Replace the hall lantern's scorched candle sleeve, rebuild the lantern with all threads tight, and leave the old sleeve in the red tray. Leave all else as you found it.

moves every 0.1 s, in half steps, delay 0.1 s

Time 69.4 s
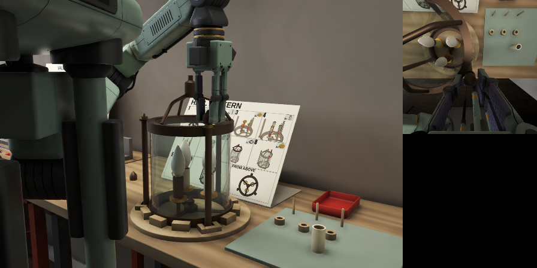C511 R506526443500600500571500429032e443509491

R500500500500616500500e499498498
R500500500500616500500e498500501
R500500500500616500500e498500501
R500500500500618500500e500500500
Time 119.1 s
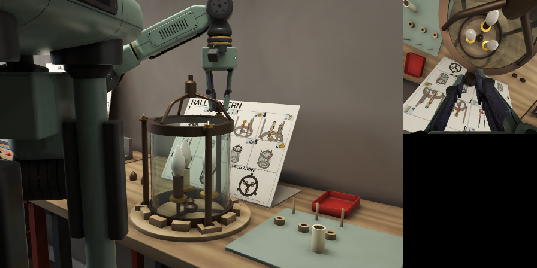C511 R514526493501600500402501520023e434507490

R498500501501384502500
R498500501500382500500
R498500501500380500500e492476486
R498500501500382500500e499496498
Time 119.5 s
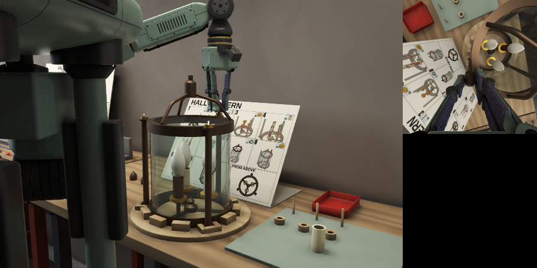C511 R514526493501600500418501443023e430499486

R500500500500382500500e503506503
R500500500500380500500e502502501
R500500500500382500500e501502502
R500500500500382500500e498496499
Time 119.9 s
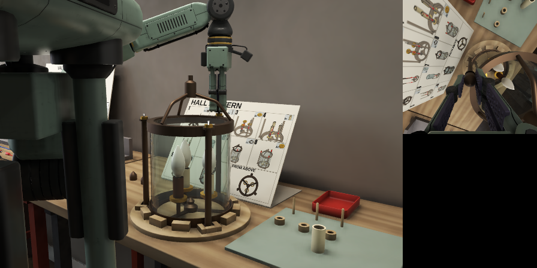C511 R514526493500600501488501401023e431499486

R500500500500382500500e500500500
R500500500500382500500e499500498
R500500500499384498500e500500500
R500500500499384498500e499504502
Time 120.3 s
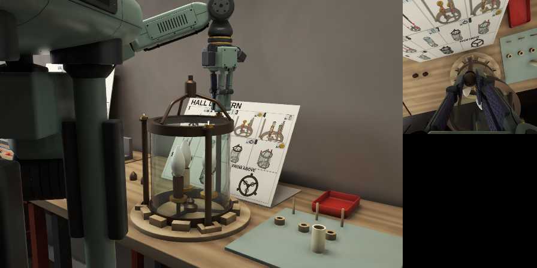C511 R514526493500600500565500424023e431499486

R500500500500382500500e501502502
R500500500500382500500e499500498
R500500500499382498500e498502501
R500500500499380498500e498496499
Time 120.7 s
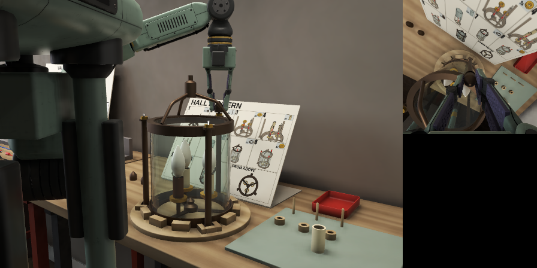C511 R514526493500600500600500498023e431499486

R500500500500382500500e498498501
R500500500500384500500e500498500
R500500500500386500500e499498498
R500498500500410500500
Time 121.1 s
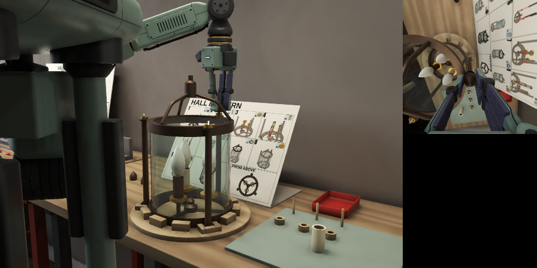C511 R514526493500600500568500573023e430498486

R500498500500450500500
R500496500
R500494500
hold
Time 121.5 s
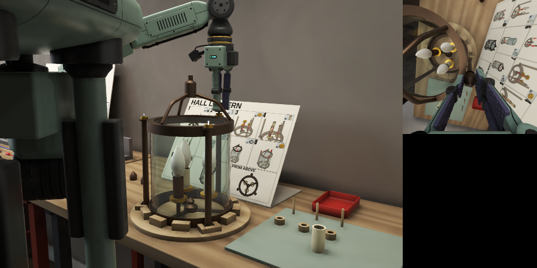C511 R514526493500600500541500591023e430496484

hold
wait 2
R497490503500504500500
R490484507500506500500
R474488518500514500500
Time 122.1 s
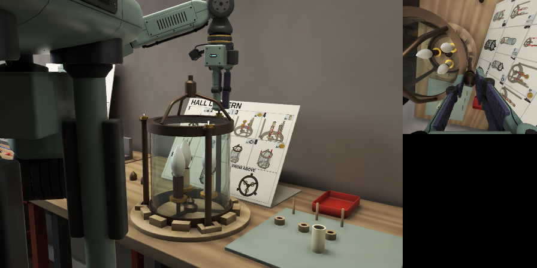C511 R514525493500600500542500591023e430496484

R457502531500524500500
R434520551500540500500e447542520
R415534565500552500500e434558523
R402550570500560500500e423568522
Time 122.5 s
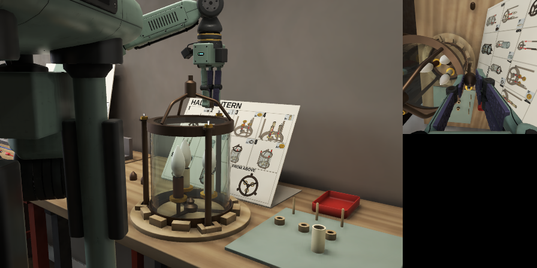C511 R506524499500600500557499582023e424500486

R406562565501562502500e421554508
R420582553501562502500e420546498
R433600542501562502500e426534488
R444616531501564502500e433548492
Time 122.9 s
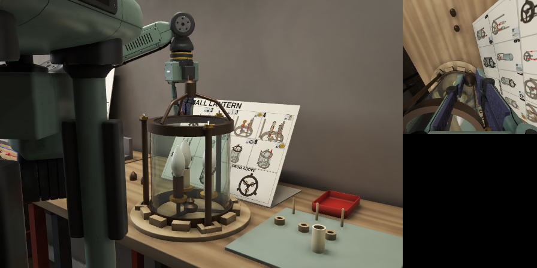C511 R487537513501600500587499550023e407512488

R455622524500564500500e441544490
R460624520500562500500e448554494
R458622521500562500500e453566497
R458616521500560500500e458574498
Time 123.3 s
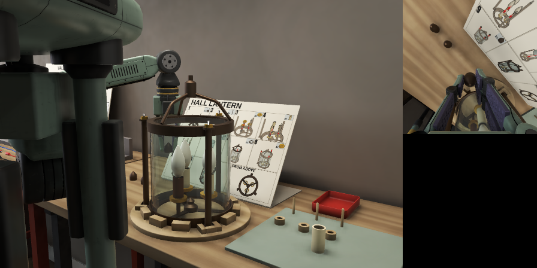C511 R477563519500600500600500507023e394522487

R459606522500554500500
R470582517500540500500
R484552511500524500500
R493532504
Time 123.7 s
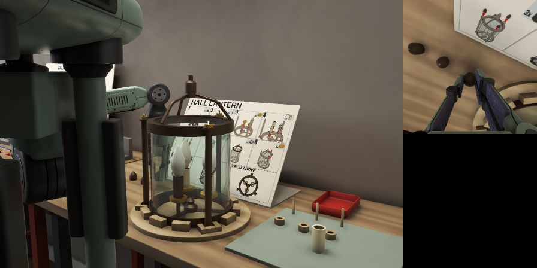C511 R469584523500600500595500470023e387535486

R498520501
hold
R500502500
hold
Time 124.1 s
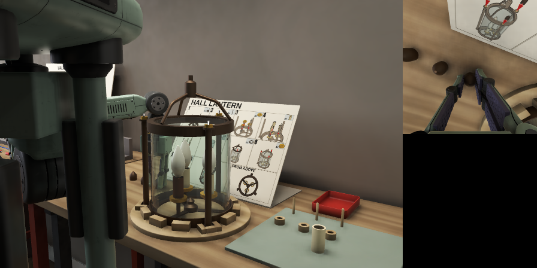C511 R468589523500600500594500465023e386538486

hold
R500500500500500500515
hold
hold
hold
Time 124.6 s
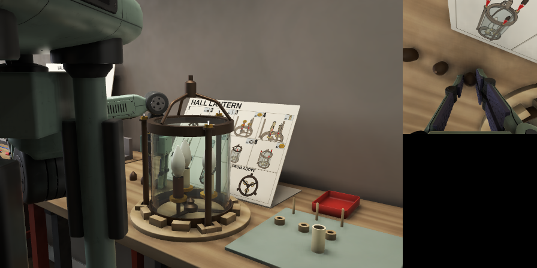C511 R468589523500600500594500465028e386538486

hold
hold
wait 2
R500476500500500500504
R501452498499504498500
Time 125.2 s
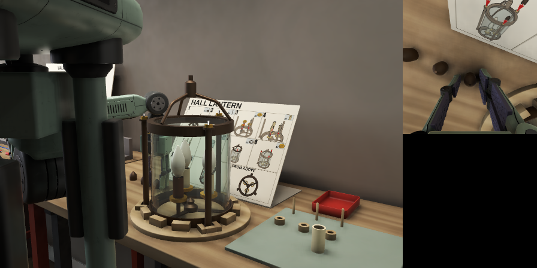C511 R468589523500600500594500465038e386538486

R502436493497516497500
R502434487494532495500e502460493
R506424479491548492500e504450491
R507412473491558490500e502444487
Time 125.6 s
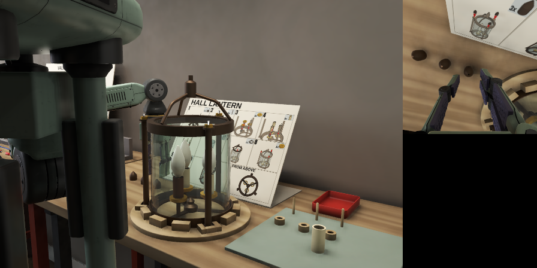C511 R468578522502600498589497455042e386532485

R508408471490560488500e505450488
R510412470492560486500e507468494
R512408469492562486500e512474499
R511410468494562485500e513464494
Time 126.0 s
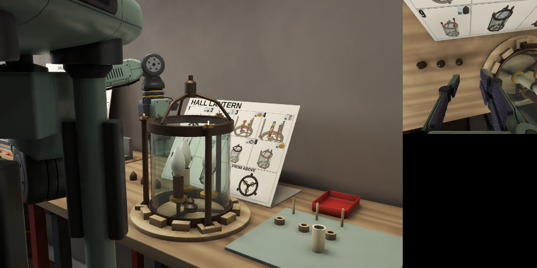C511 R470560516508599490562488423042e387522483

R513410465493560483500e515464496
R512412463494558481500
R516412462494560479500
R519418459496560480500e521476502
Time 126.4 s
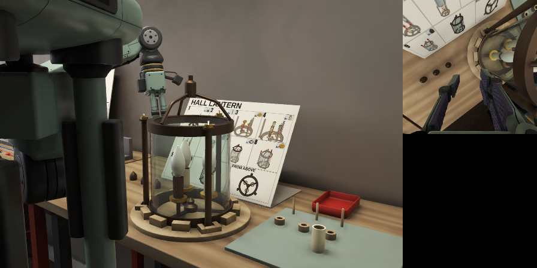C511 R472541509513597482522479405042e390516482

R527422450498560478500e523472502
R534428444500558477500e528486509
R539434441499558475500e535502519
R540438438498556473500
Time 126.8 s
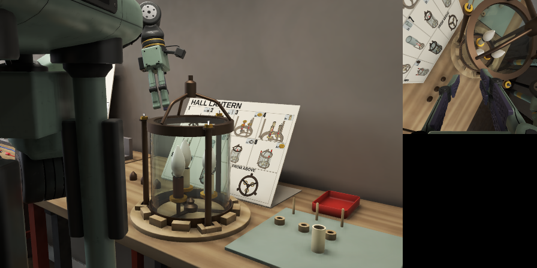C511 R477524499519595473477478405042e395513483

R542440436500556473500
R540442436500556473500
R542442436502554470500
R539448441502550470500
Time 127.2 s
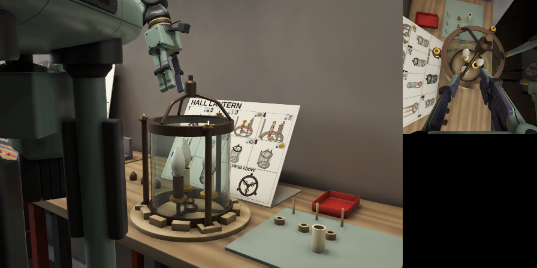C511 R486511486524591465438487423042e404513488

R528462454502536479500
R517476472500522487500
R509488487500510494500
hold
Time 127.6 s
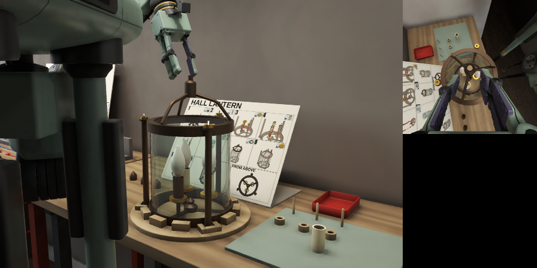C511 R492503476528587460418499443042e412513491

R500500500
hold
R501502498499500498496
R509512489
R517522478500498500500
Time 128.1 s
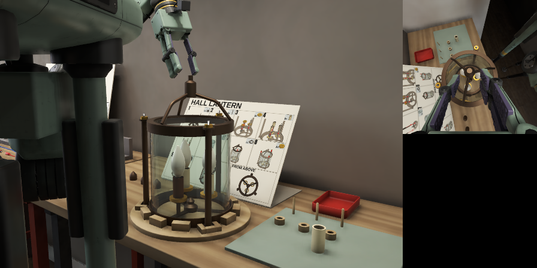C511 R492502475528587459417501444042e412514491

R517534478
R510540485
R505536494
R501528498
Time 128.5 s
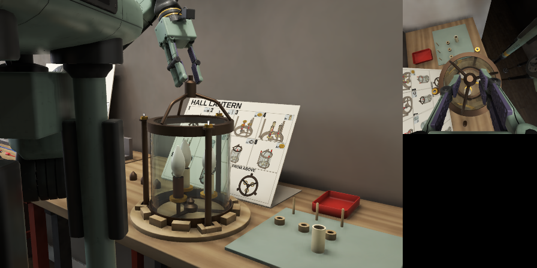C511 R495508471528587459418501443038e411517492

R500514500
hold
hold
R500500500500500500481
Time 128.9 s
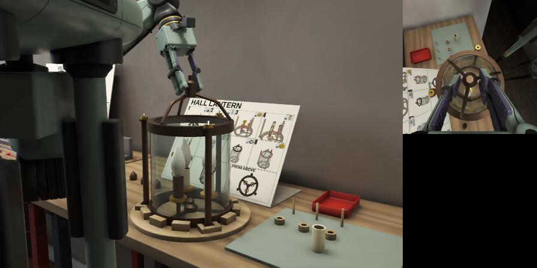C511 R495512471529587459418501443038e410519492

hold
hold
hold
hold
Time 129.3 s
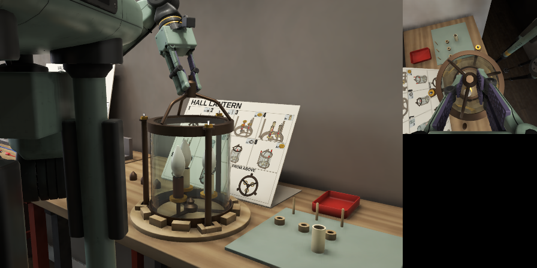C511 R495512471529587459418501443028e410519493

hold
hold
hold
hold
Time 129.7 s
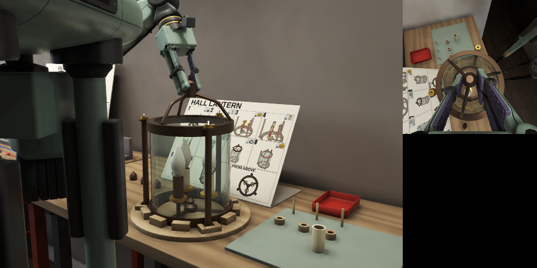C511 R495512471529587459418501443027e410519492

hold
R500488500
R500472500
R499454498
R499444498
R495432506499498498500e512456484
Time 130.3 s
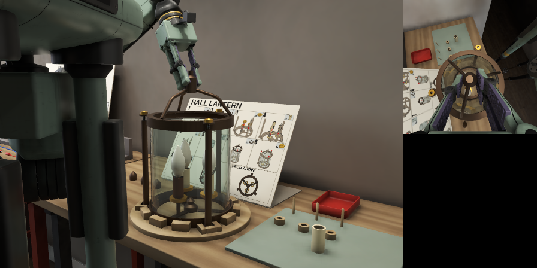C511 R495508471528587459418500443027e412516492

R490428515499494498500
R477438534499492498500
R466458554500490500500e478466475
R457480573500488500500e452464464
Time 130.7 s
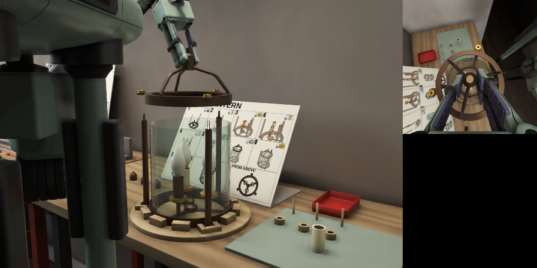C511 R493495474529587460419500441027e414508489

R448498580500488500500e443468461
R446512578499488498500e446480466
R442520579500488500500e451486468
R439522576500488500500e456490471
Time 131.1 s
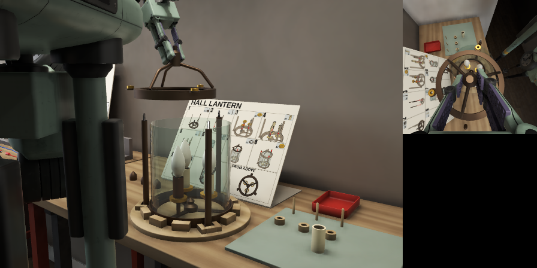C511 R483495490533587462424500435027e404502482

R435522571500488500500e461492472
R430520560500490500500e460496470
R421522550500488500500e453498466
R411524530500488500500e442506465
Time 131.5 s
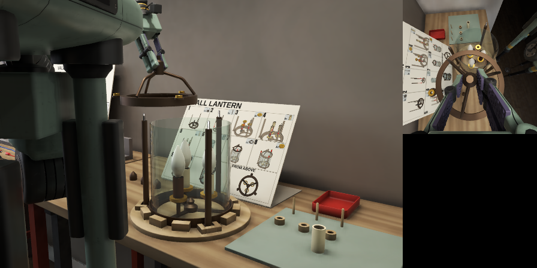C511 R470500505536587465430500429027e395501477

R406528515500488500500e433518463
R408534500501490502500e430526460
R414540490500490500500e429532458
R421550486498490501500e431540456
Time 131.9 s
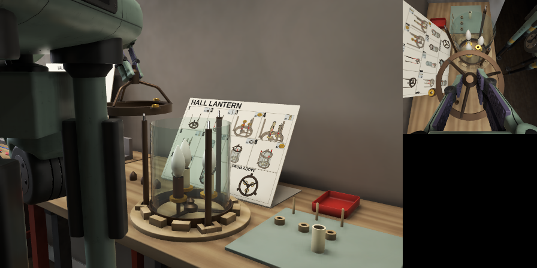C511 R452507510539587469436501423027e382504469

R429560485498490501500e435544456
R440572488498490501500e440548459
R451578489500490500500e445552460
R460586491500488500500e449556461
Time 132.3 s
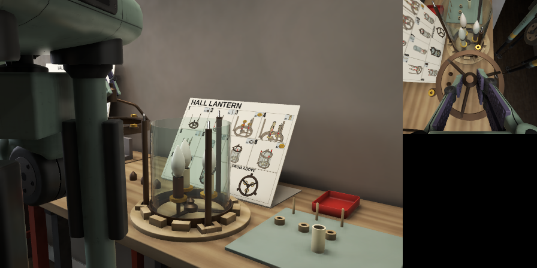C511 R437520507541587472442501419027e368513460

R466588491498490501500e456556465
R476588495498490501500e466550470
R482592497498490501500e468552470
R487592498500490500500e473550472
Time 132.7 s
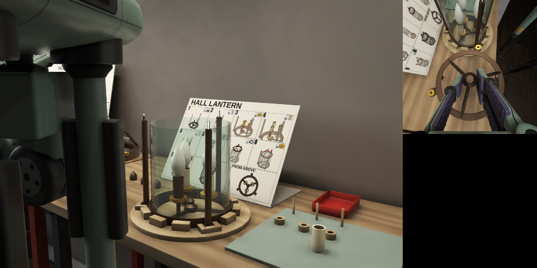C511 R430540505543587475449501414027e358525452

R491588498498490501500e479546477
R493580498498490501500e481546478
R498568499498492499500e487538485
R498544499
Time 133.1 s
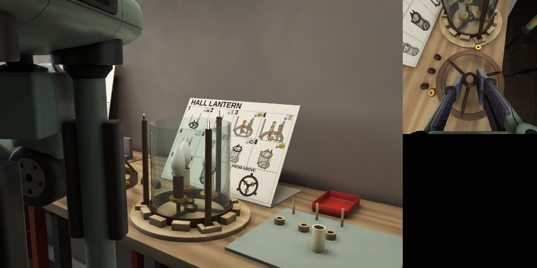C511 R429560505545587479455501410027e353535447

R500524500500500500500
R498510501
R498506501
R498502499
